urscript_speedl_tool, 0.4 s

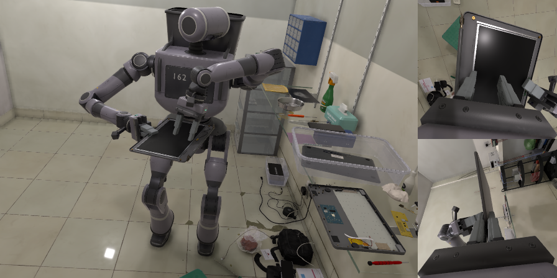R -155 533 1054, 69 -10 -72, 11 99 -4, 10. L -42 496 1006, -22 96 -17, -93 -15 35, 48. Camera 645, 4 45 89, 100 -9 0

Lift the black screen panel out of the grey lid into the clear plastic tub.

speedl(in_tool([0.000, 0.000, 0.000, 0.00, 0.00, 0.00]), a=5) # right
rq_move(255) # right
speedl(in_tool([0.001, 0.000, -0.005, -0.11, 0.14, -0.06]), a=5) # left
rq_move(125) # left
